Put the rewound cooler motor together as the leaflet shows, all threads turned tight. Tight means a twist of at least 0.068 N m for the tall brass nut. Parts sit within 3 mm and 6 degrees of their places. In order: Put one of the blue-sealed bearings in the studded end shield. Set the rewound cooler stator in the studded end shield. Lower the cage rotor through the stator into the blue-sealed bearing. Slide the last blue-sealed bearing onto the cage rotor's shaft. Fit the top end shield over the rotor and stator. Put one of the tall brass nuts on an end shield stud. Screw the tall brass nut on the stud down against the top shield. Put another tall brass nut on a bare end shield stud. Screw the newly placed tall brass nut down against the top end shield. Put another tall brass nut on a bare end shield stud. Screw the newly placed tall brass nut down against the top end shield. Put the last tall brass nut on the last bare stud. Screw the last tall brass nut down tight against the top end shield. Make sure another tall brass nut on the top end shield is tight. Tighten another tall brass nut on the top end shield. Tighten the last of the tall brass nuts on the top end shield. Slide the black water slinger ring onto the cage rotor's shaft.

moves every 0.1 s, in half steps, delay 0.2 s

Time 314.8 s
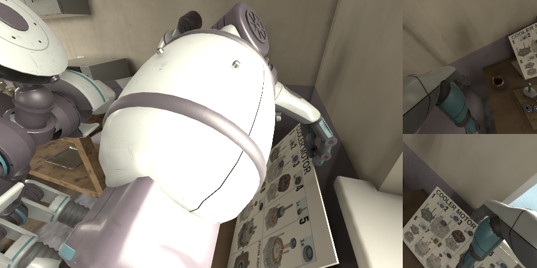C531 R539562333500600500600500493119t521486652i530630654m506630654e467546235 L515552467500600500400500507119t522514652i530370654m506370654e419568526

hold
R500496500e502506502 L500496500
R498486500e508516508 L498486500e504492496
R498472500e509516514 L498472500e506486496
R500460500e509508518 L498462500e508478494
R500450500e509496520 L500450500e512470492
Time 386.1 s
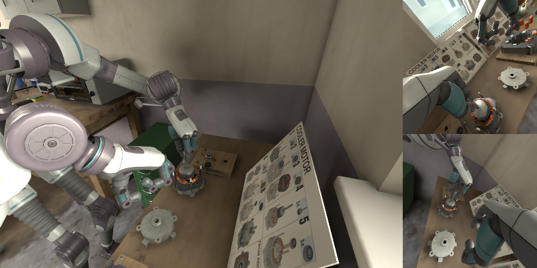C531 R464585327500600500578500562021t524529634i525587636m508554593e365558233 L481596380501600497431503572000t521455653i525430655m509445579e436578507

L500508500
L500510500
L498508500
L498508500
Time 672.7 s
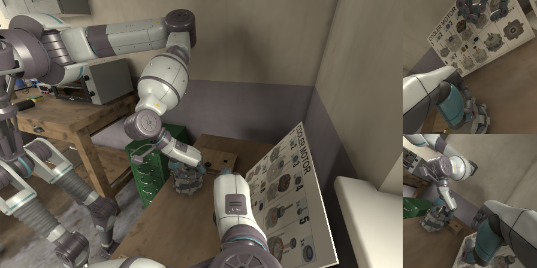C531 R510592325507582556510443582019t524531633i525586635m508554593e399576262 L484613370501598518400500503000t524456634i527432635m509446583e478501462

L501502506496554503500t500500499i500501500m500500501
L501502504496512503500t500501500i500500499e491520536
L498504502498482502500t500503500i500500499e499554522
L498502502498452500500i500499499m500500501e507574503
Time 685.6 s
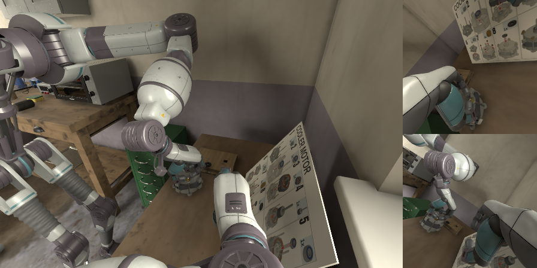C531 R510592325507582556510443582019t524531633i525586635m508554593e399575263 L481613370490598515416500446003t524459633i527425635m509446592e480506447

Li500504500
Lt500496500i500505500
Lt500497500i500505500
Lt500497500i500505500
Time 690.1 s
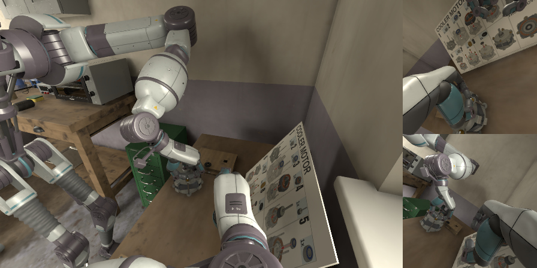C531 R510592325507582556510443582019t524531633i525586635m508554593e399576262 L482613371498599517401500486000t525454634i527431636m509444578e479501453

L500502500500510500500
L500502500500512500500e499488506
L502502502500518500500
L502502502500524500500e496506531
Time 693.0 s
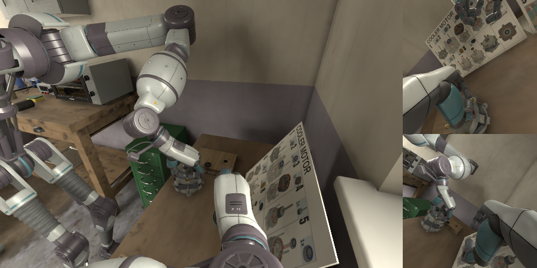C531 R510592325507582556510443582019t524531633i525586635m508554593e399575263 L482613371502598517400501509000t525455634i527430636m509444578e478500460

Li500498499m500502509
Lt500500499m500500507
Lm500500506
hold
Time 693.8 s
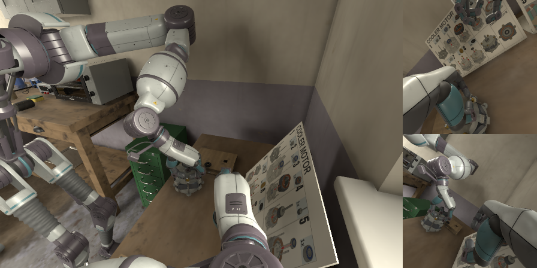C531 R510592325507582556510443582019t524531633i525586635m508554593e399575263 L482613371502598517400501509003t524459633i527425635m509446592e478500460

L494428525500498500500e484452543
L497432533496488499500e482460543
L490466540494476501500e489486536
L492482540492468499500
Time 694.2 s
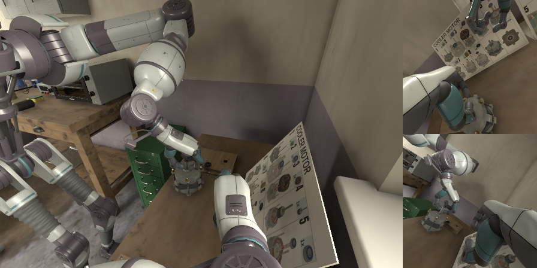C531 R510591325507582556510443582019t524531633i525586635m508554593e399575262 L482601373503599517400501509003t524459633i527425635m509446592e476491465

L495486537492464497500
L493494537490462499500
L492498540490462499500e494512527
L491500538490462499500e495510519
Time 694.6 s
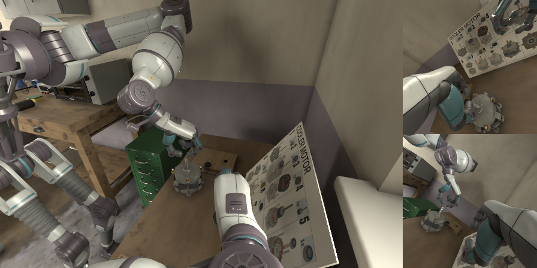C531 R510592325507582556510443582019t524531633i525586635m508554593e399576262 L480596381501599511401502489003t524459633i527425635m509446592e474491473

L493504535492462497500
L491516536494466499500
L493516535494474499500
L491538536496484501500
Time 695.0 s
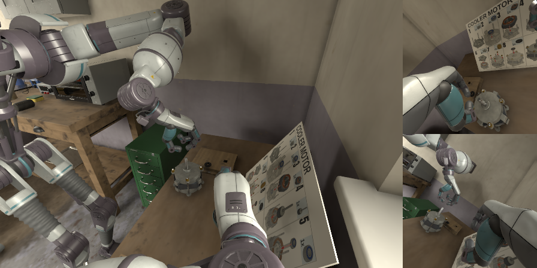C531 R509592325506582556510443582019t524531633i525586635m508554593e399576262 L478596388500600503407501463003t524459633i527425635m509446592e473494478

L492558531e500532512
L495556519
L499542506
L500524500
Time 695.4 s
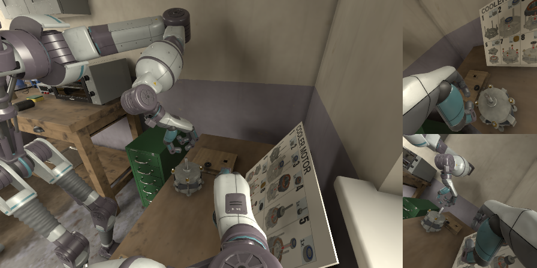C531 R510592325507582556510443582019t524531633i525586635m508554593e399576262 L476603395500600500413500451003t524459633i527425635m509446592e472500483

L500508500
hold
hold
hold
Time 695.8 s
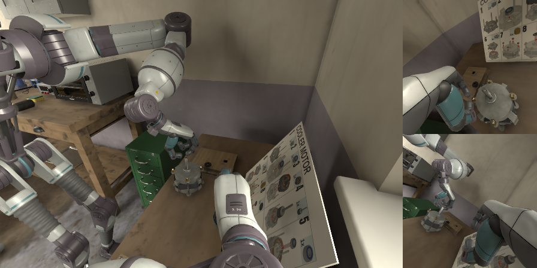C531 R510592325507582556510443582019t524531633i525586635m508554593e399576262 L477609396500600500413500451003t524459633i527425635m509446592e473503482

L502502500500494500500
L504504499500486500500
L506506499500478500500
L508508499500472498500e509512478
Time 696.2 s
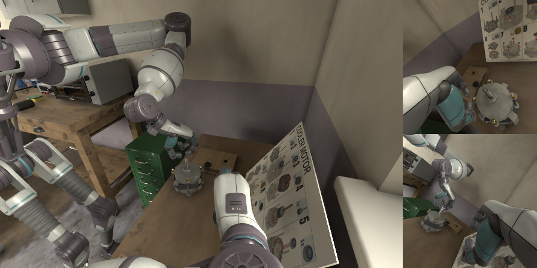C531 R510592325507582556510443582019t524531633i525586635m508554593e399576262 L476609396500600500413500451003t524459633i527425635m509446592e473503482

L508508499502472500500e510510472
L506508497500474500500
L504510499500484500500
L502512500500492500500
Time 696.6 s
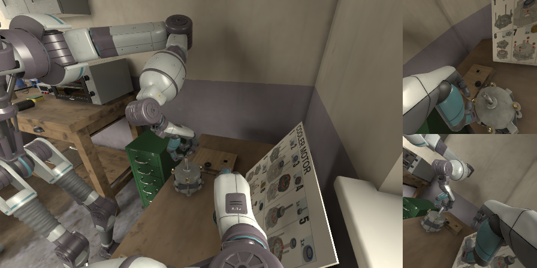C531 R510592325507582556510443582019t524531633i525586635m508554593e399576262 L478610396500600500424500435003t524459633i527425635m509446592e474506478

L502512502
L500512500
L500510500
hold
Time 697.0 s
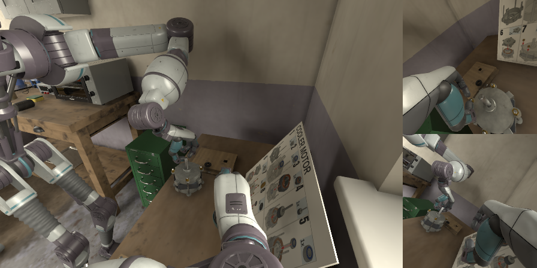C531 R510592325507582556510443582019t524531633i525586635m508554593e399576262 L478613396500600500429500429003t524459633i527425635m509446592e475508476

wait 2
Lt500499500i500501500
L502498500500498500500t500495500i501505500
hold
Li501505500
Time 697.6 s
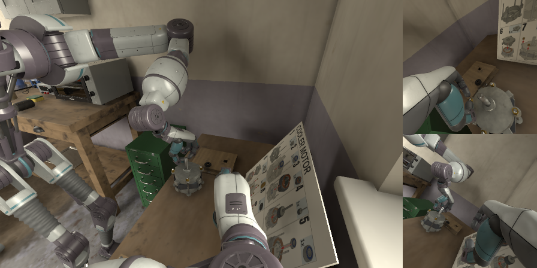C531 R510592325507582556510443582019t524531633i525586635m508554593e399576262 L478614396500600500429500429003t524459633i527425635m509446592e475509476

Lt500497500i500505500
Lt500502500i500505500
Lt501495497i501505497m500500499
Lt502488493i503511492m500500496
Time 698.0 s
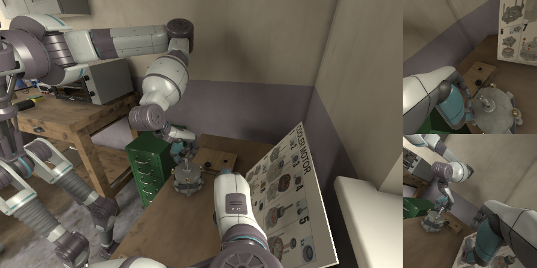C531 R510592325507582556510443582019t524531633i525586635m508554593e399576262 L479613396500600500430500429000t524455634i527431636m509446592e475509476

L498502498t502482490i503516489
Lm500500496
Lt502482490i502517489m500500496
Lm500500496
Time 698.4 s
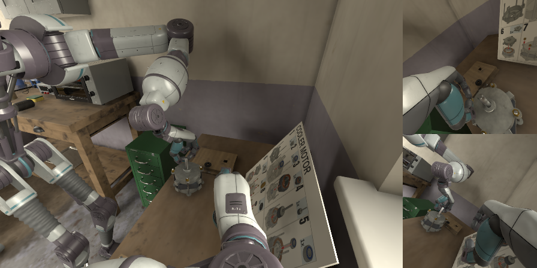C531 R510592325507582556510443582019t524531633i525586635m508554593e399576262 L479614396500600500430500429000t525455633i529431636m509446589e475509476

Lm500500496
Lm500500496
hold
Lm500500497
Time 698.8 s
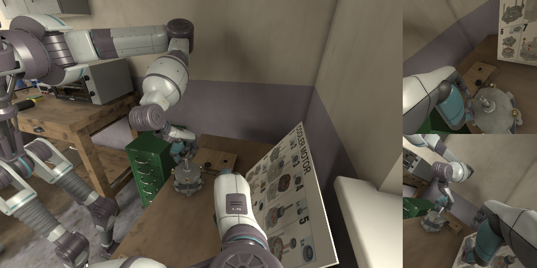C531 R510592325507582556510443582019t524531633i525586635m508554593e399576262 L479613396500600500430500429000t524455633i527431636m509446584e475509476

hold
Lm500499498
hold
hold
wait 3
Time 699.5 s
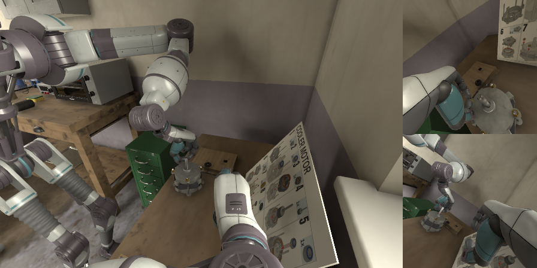C531 R510592325507582556510443582019t524531633i525586635m508554593e399576262 L479613396500600500430500429000t524455633i527431636m509445579e475509476

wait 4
L498502500500508500500
L498502500500516500500
L498502500500520500500
L498502500500520500500e497484505
L498502500500520500500
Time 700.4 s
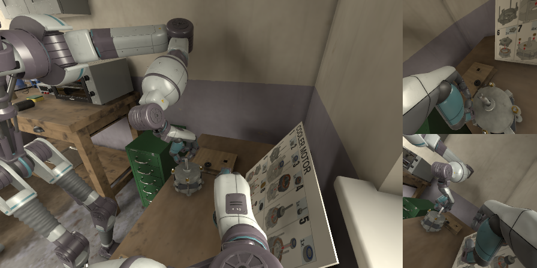C531 R510592325507582556510443582019t524531633i525586635m508554593e399576262 L479613396500600500426500433000t524455633i527431636m509445579e475509477

L500502500500520500500
L498502500500520500500e493508521
L498502500500520500500
L498502500500520500500e490518530
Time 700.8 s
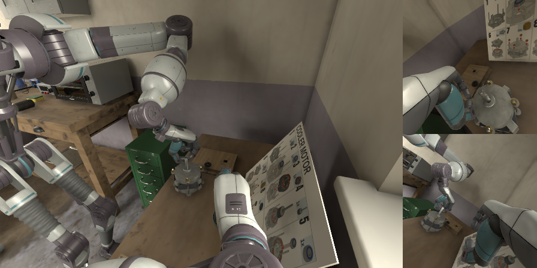C531 R510592325507582556510443582019t524531633i525586635m508554593e399576262 L479613396500600500418500443000t525455633i527431636m509445579e474506479

L498502500500520500500
L498502500500516500500
L498502500500512500500
L498502500500508500500
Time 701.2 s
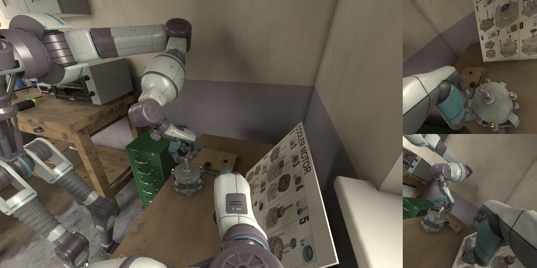C531 R510592325507582556510443582019t524531633i525586635m508554593e399575262 L479613396500600500410500456000t525455633i527431636m509445579e472509484

L498502500500508500500
L498502500500508500500
L498502500500508500500
L498502500500508500500
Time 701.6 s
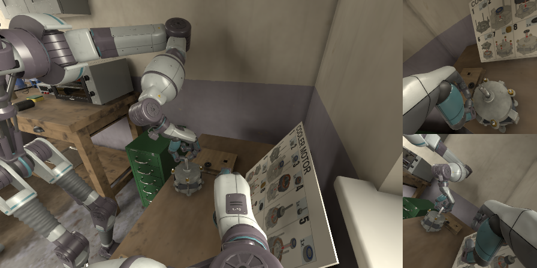C531 R510592325507582556510443582019t524531633i525586635m508554593e399575262 L479613396500600500408500461000t525455633i527431636m509445579e471508486

L498502500500510500500
L498502500500512500500
L500500500500496500500
hold
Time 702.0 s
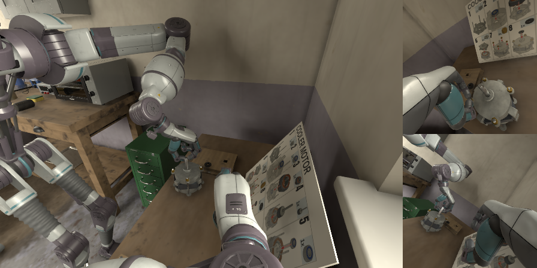C531 R510592325507582556510443582019t524531633i525586635m508554593e399575262 L479613396500600500406500467000t525455633i527431636m509445579e471508487

hold
hold
Lt501482490i504518488m500499499
L500500500500504500500
L500500500500510500500
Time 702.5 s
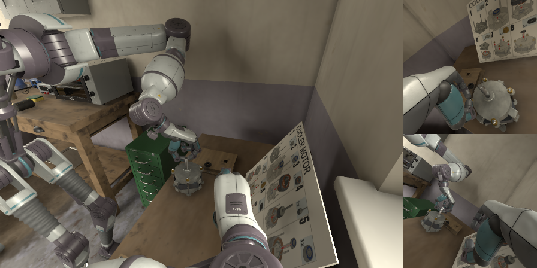C531 R510592325507582556510443582019t524531633i525586635m508554593e399575262 L479613396500600500407500464000t525455633i527431636m509445579e471508487

L500500500500514500500
L500500500500516500500
L500500500500512500500e492508517
hold
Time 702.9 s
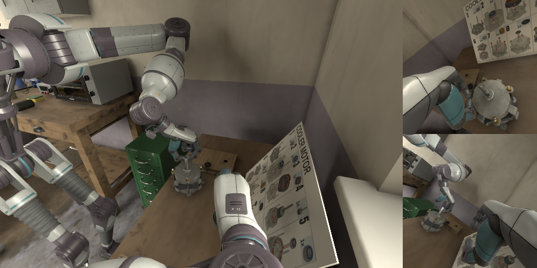C531 R510592325507582556510443582019t524531633i525586635m508554593e399575262 L479613396500600500405500470000t525455633i527431636m509444578e470508489

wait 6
Lt500486493i503514491
Lt500495498i501505498
L500500500t500501500i500499500
hold
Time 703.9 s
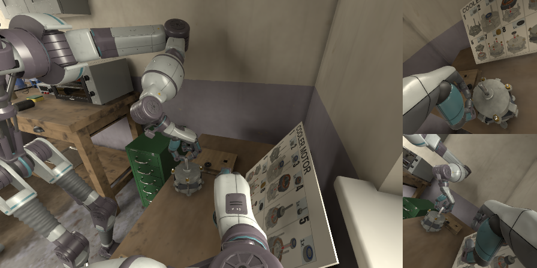C531 R510592325507582556510443582019t524531633i525586635m508554593e399575262 L479613396500600500404500473000t525455633i527431636m509444578e469509491

Lt500502500
Li500498500
Lt500504500i499496500
Li499495500m500501505
Lt499502500m500501507
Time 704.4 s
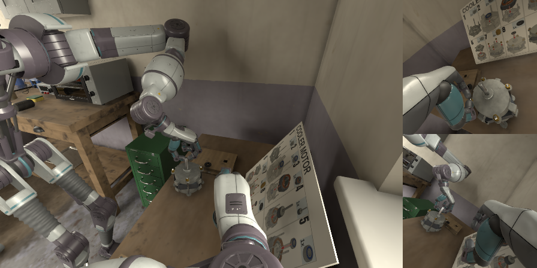C531 R510592325507582556510443582019t524531633i525586635m508554593e399575262 L479613396500600500404500474000t525456633i527430636m509444578e469509491

Lm500500507
Lm500500507
Lm500500506
Lm500501506
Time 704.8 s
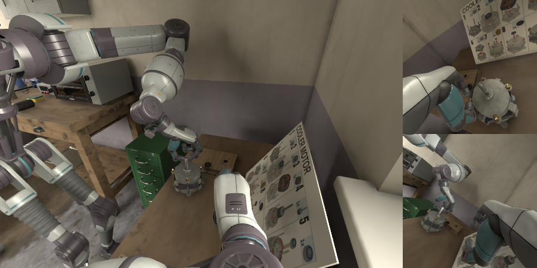C531 R510592325507582556510443582019t524531633i525586635m508554593e399575262 L479613396500600500403500474004t524459633i526425636m509445585e469509491

hold
hold
L502482498
L504464497
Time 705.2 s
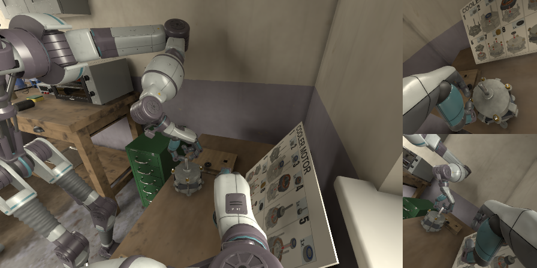C531 R510592325507582556510443582019t524531633i525586635m508554593e399575262 L479613396500600500403500474004t524459634i526425636m509446592e469509491

L509460493500508500500
L513472490500518500500e492474513
L518478485500528500500e490472516
L524478482500534500500e487474520
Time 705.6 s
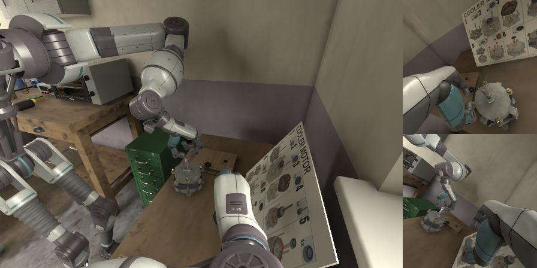C531 R510592325507582556510443582019t524531633i525586635m508554593e399575262 L480608395500600500403500476004t524459634i526425636m509446593e469506492

L526478482500536500500e485478522
L525476480500538500500
L521480481498538500500e481498535
L522482483498538500500e479512537
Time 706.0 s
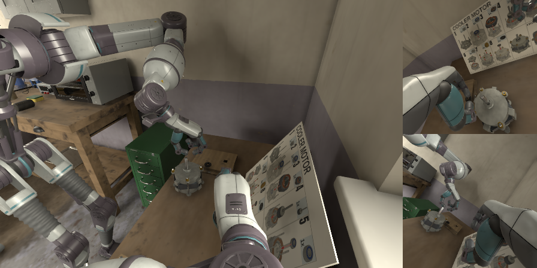C531 R510592325507582556510443582019t524531633i525586635m508554593e399575262 L485603392500600501400500498004t524459634i526425636m509446593e466501496

L520488487498536500500e479514539
L518492487498536500500e484504527
L516494486498534500500e487496522
L516504486498530500500e493498509
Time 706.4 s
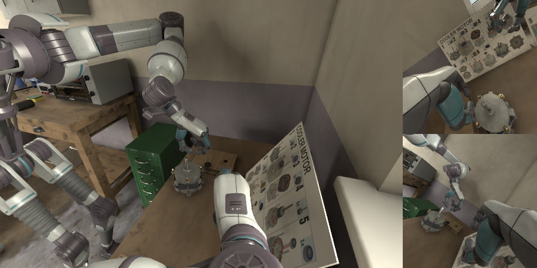C531 R510592325507582556510443582019t524531633i525586635m508554593e399575262 L489600388500600501403500524004t524459634i526424636m509446593e463501502

L520524485498518500500e503510495
L518546485e514520482
L513552492
L506542497500500500500
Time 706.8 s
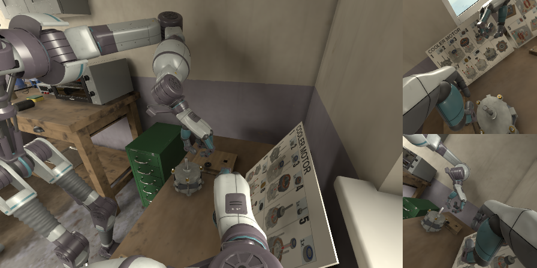C531 R510592325507582556510443582019t524531633i525586635m508554593e399575262 L493601385500600500410500543004t524459634i526424636m509446593e462501503

L500522500
hold
hold
hold
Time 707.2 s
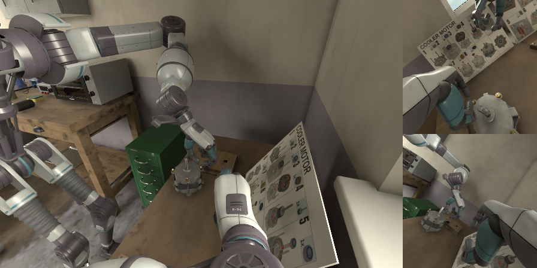C531 R510592325507582556510443582019t524531633i525586635m508554593e399575262 L494609384500600501410500544004t524459634i526424636m509446593e464505501

hold
L500506500
L500510500
L500512498500502500500
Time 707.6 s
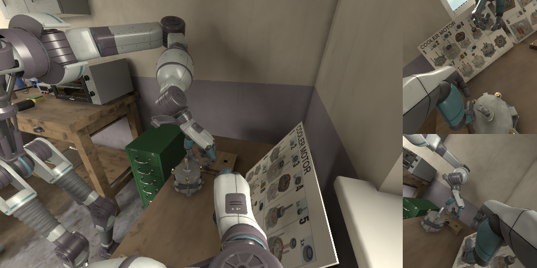C531 R510592325507582556510443582019t524531633i525586635m508554593e399575262 L494609384500600500410500544004t524459634i526424636m509446593e464505501

L502510498
L502512500
L500512500
L500512500
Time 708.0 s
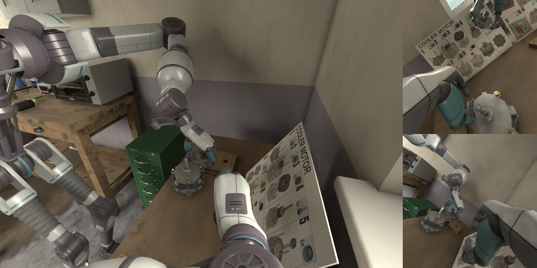C531 R510592325507582556510443582019t524531633i525586635m508554593e399575262 L494611384500600500410500544004t524459634i526424636m509446593e464507500

L500508500
hold
L500500500
hold
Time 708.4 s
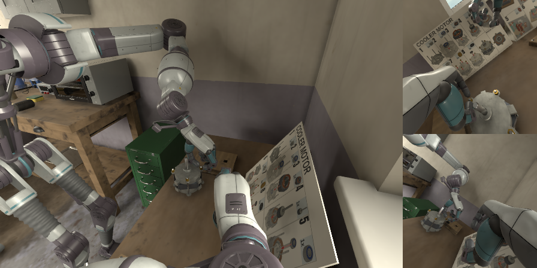C531 R510592325507582556510443582019t524531633i525586635m508554593e399575262 L494613384500600500410500544004t524459634i526424636m509446593e465508500

Lt500499500i500502500
L500500502498498500500t500495500i501505500
Li501506500
Lt500496500i501506500
Lt500496500i500501500
Li500500499
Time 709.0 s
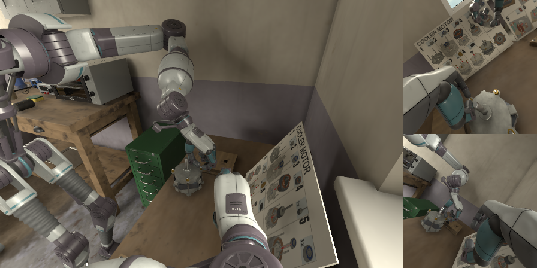C531 R510592325507582556510443582019t524531633i525586635m508554593e399575262 L494614384500600500410500544000t524456634i527428636m509446593e464509501

L498500500500502500500t500500499i500503498
L500500500500526500500t501499498i501506497m500500498
L502502500500558500500i501506498m500500496e481494533
L502502500500572500500t500497499
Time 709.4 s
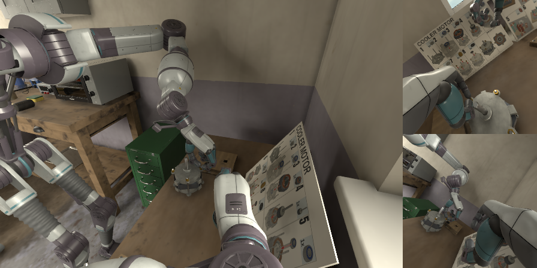C531 R510592325507582556510443582019t524531633i525586635m508554593e399575262 L494613384500600500410500544000t524453634i527429636m509446593e464509501

L500502500498568500500t500496498i501505498m500500496
L498502498498564500500i501506498m500500496e507430477
L498504498498562502500t500495497i501507497m500500496
L500502498500552502500t501494497m500500496e521394424
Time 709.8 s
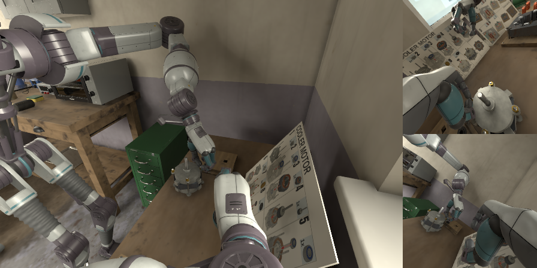C531 R510592325507582556510443582019t524531633i525586635m508554593e399575262 L495613384500600500436500577000t524454633i527430636m509446588e462504504

L502502500500534500500m500500496e516418433
L502502502500524500500i502508496m500500496e510452456
L503502504500520500500t501492496m500499497e505488481
L502502502502520500500
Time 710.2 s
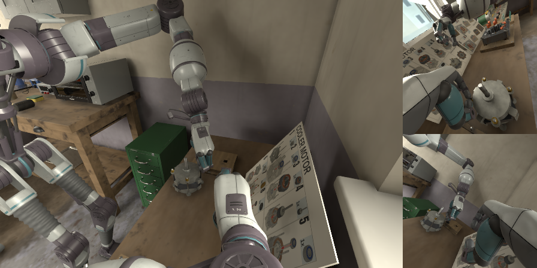C531 R510592325507582556510443582019t524531633i525586635m508554593e399575262 L495613383500600499467501594000t524455633i527431636m509445583e465486492

L502502500500520500500e498544527
L502502500500520502500m500500499
L502502500500522502500
L502502500500522500500
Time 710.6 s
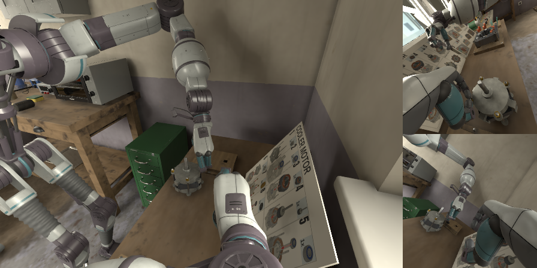C531 R510592325507582556510443582019t524531633i525586635m508554593e399576262 L495613383500600500481500598000t524455633i528431636m509444580e466487492

L502502500500520500500
L502502500500520500500
L502502500500522500500
L502502500500536500500
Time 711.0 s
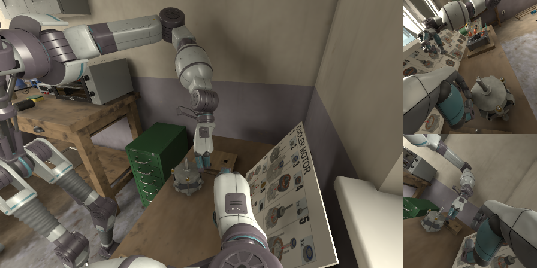C531 R510592325507582556510443582019t524531633i525586635m508554593e399576262 L495613383500600500496500600000t524455633i528431636m509445579e465499499

L502502500500556502500e509558491
L502502498500570502500
L501504496500580502500e524546456
L499504496500596500500
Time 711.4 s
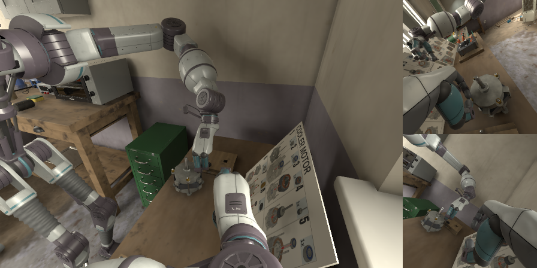C531 R510592325507582556510443582019t524531633i525586635m508554593e399576262 L495613383500600500521500598000t524454633i528431636m509445579e465509499

L499504496500598502500t501495498i500505498
L500502498500566502500t500498499i500502499
L502504500502522502500t499500500i501500500
L503502504502472500500t500501500i501499500e491494522
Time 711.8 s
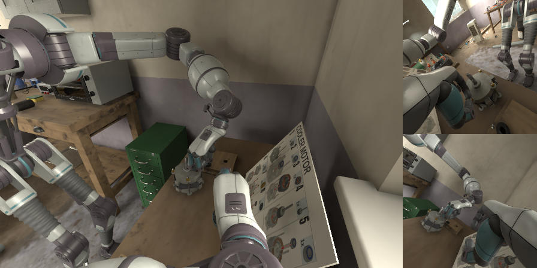C531 R510592325507582556510443582019t524531633i525586635m508554593e399575262 L495613382500600499569500572000t524455633i528431636m509445579e471518488

L503502506502434500500i500499500
L501500508500414500500t500502500i499498500e466476574
L499500506500408500500t500504500i499496500e466464570
L501496504498416498500t500504500i500495500
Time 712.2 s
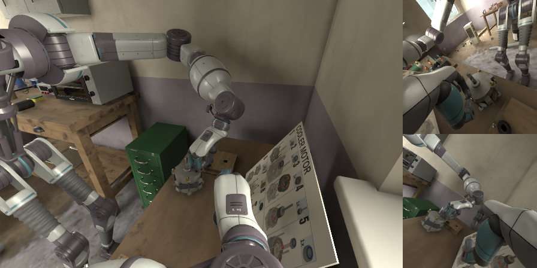C531 R510592325507582556510443582019t524531633i525586635m508554593e399575262 L495614382499600500567500574000t525455633i528429636m509445579e470518490

L498498502498436498500t500502500
L498498502498454498500i500498500m500501506e488462518
L500500500500464500500i499500500m500500507
L500498500500466500500m500500507
